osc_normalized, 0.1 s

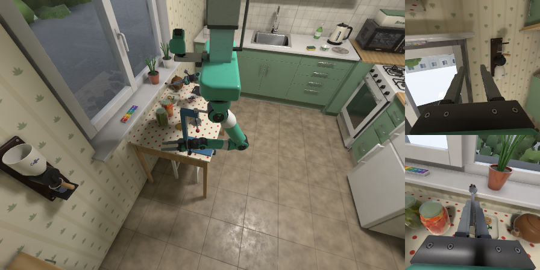R 382 -526 252, 94 -3 -35, -3 -100 0, 8. L 318 228 285, 99 8 -10, -8 100 0, 38. Base. Camera 27 908 1174, 5 -66 -75, -100 -7 0

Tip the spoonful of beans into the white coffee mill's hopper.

[0.110, 0.090, 0.130, 0.006, 0.004, 0.071, 1.00, 0.000, 0.000, 0.000, 0.000, 0.000, 0.000, 0.06, 0.000, 0.000, 0.000]
